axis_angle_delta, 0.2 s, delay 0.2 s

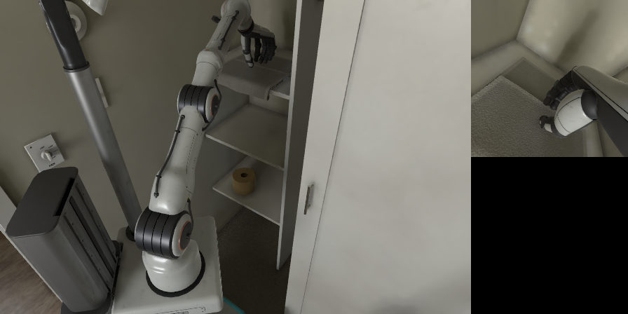R 427 763 1272, 4 12 -99, 70 70 11, 26, tips 21 43 176, 30 90 178, 6 90 178, -18 91 173, -39 94 155. Camera 206 -502 1798, 7 77 -64, 99 -13 -4

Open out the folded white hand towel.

position: 1.0 0.6 -1.9; gripper: 2.6; thumb: 0.0 0.0 0.0; index: 0.0 0.1 0.0; little: 0.0 -0.1 0.0
